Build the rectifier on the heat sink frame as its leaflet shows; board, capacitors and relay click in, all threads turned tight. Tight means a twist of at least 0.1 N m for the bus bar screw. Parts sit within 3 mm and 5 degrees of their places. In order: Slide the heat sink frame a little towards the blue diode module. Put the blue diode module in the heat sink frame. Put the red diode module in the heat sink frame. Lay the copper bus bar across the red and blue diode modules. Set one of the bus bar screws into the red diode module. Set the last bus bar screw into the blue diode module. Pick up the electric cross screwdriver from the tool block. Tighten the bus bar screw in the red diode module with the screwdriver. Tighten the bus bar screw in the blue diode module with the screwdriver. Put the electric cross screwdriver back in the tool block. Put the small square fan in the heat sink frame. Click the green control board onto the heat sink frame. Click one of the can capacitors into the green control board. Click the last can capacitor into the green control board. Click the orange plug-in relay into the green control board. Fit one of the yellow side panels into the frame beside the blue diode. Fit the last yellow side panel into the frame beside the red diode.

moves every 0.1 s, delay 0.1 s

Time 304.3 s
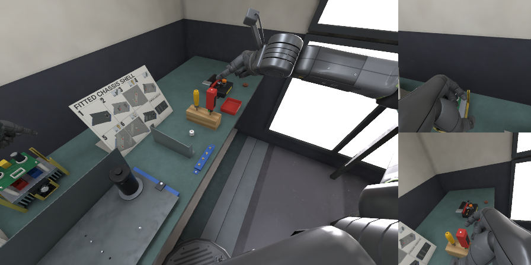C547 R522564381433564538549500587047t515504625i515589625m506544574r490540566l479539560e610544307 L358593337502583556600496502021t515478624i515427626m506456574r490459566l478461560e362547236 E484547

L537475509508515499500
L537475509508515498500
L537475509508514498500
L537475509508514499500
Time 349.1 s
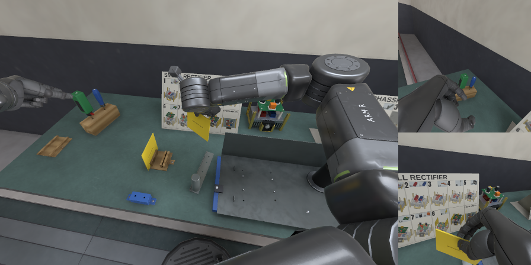C547 R501598367471591531573500568000t515539624i523552625m506552625r490542556l478542551e574547331 L402564347537564567587500451021t515478624i515427626m506456574r490459566l478461560e366540239 E484547

B499479521
B499486514
B499492507
hold
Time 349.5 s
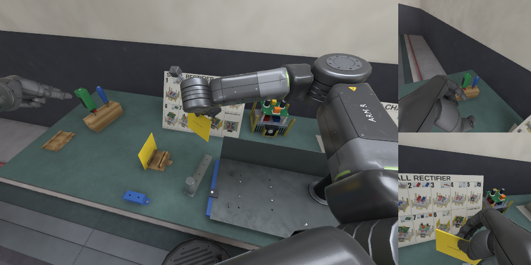C547 R501598365471591531573501568000t515539624i523552625m506552625r490542556l478542551e574547331 L402564346537564567587500451021t515478624i515427626m506456574r490459566l478461560e366540236 E484547

hold
hold
hold
hold
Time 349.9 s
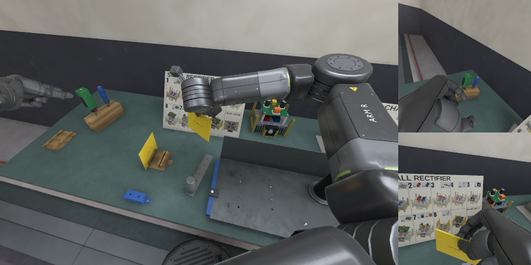C547 R501598366471591531573500568000t515539624i523552625m506552625r490542556l478542551e575547332 L403564347537564567587500451021t515478624i515427626m506456574r490459566l478461560e368540237 E484547

hold
hold
R501486501
R502471502
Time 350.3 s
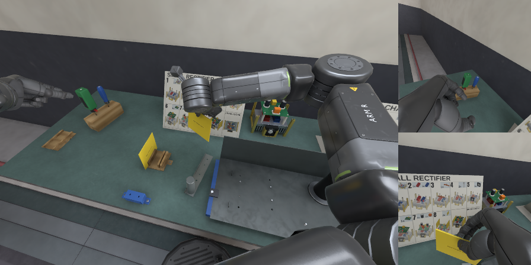C547 R501597366471591531573501568000t515539624i523552625m506552625r490542556l478542551e575547332 L403564347537564567587500451021t515478624i515427626m506456574r490459566l478461560e368540237 E484547

R505463503500501500500
R509461505500502500500e501471494
R518463508500504500500e506469491
R529469511500506500500e514476489
